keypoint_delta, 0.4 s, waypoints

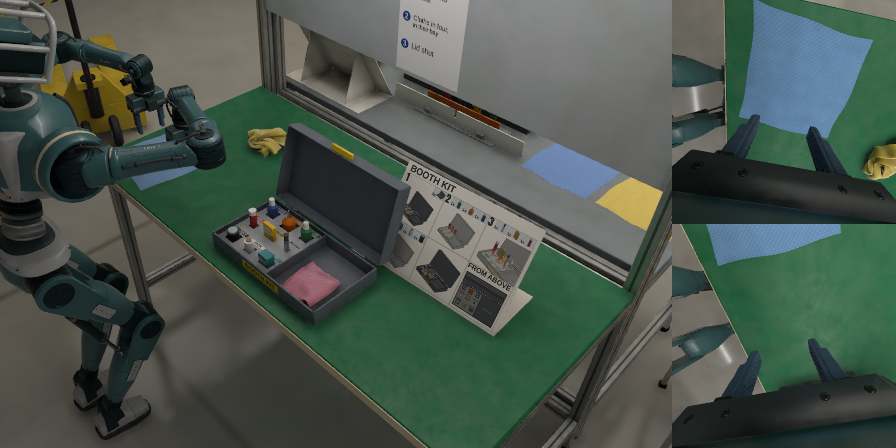R -426 1133 1620, -1 100 0, 77 1 64, 66. L -582 1132 1801, -1 100 0, 76 0 65, 66. Base. Camera 2094, 1 65 76, 100 -1 0

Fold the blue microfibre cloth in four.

R500500500 L500500500 B501556497
